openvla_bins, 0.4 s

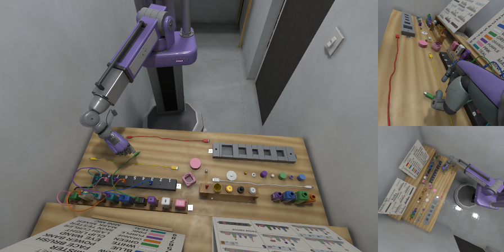R -283 106 896, 19 39 90, 70 59 -40, 10, tips 18 27 104, 18 68 106, 7 36 86, -8 31 78, -18 32 71. Base. Camera 891, -2 -55 -83

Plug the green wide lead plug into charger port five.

127 154 169 128 128 128 27 128 128 128 128 128 128 128 128 128 128 128 128 128 128 128 128 128 128
